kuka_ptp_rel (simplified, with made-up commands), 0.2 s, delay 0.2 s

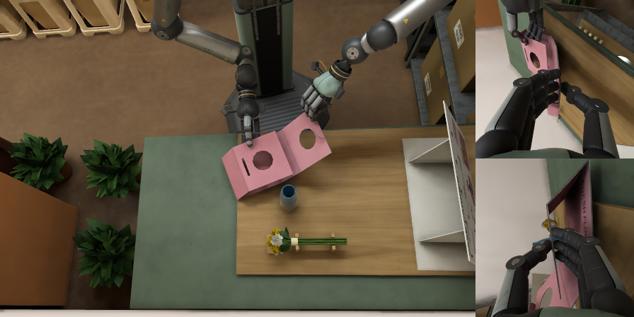R joints -7 25 -66 94 73 -10 -155, 451 -177 909, 96 -17 -20, -19 9 -98, 0, tips 0 -12 145, 23 3 145, 0 4 145, -23 5 146. L joints 65 51 -100 124 -25 -25 57, 439 26 1006, 30 -60 -74, -7 76 -65, 0, tips 0 17 143, 23 1 145, 0 0 146, -23 1 145. Torso joints 904. Base. Camera 980 -184 2176, -36 -3 -93, 21 97 -11

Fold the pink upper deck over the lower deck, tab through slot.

R: PTP_REL {A1 -1.25, A2 -0.74, A3 1.89, A4 -0.41, A5 -0.90, A6 2.62, A7 -0.75}
L: PTP_REL {A1 -2.28, A2 2.25, A3 -0.95, A4 -1.62, A5 3.74, A6 2.82, A7 -3.94}
L: SET_thumb({thumb_x 0.0, thumb_y 0.5, thumb_z 1.0})
L: SET_middle({middle_x 0.0, middle_y 0.0, middle_z 0.9})
L: SET_ring({ring_x 0.0, ring_y -0.6, ring_z 1.1})
